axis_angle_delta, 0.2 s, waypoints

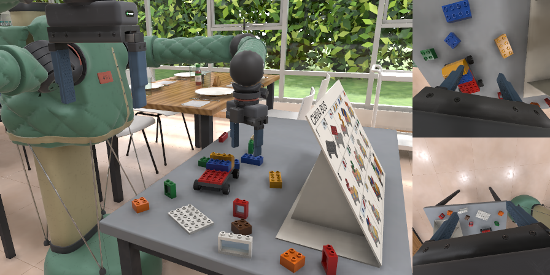R 598 -699 1065, 0 0 -100, -100 3 0, 107. L 723 -271 845, 0 0 -100, 81 -58 0, 75. Base. Camera 874 -1083 1154, -29 90 -32, 95 30 -2

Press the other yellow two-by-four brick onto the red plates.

right position: 0.0 0.0 0.0; rotation: 0.99 -0.16 -0.06 0.5
left position: 3.4 0.7 -1.5; rotation: 0.00 0.01 -1.00 18.1
base: 0.0 0.0 0.0
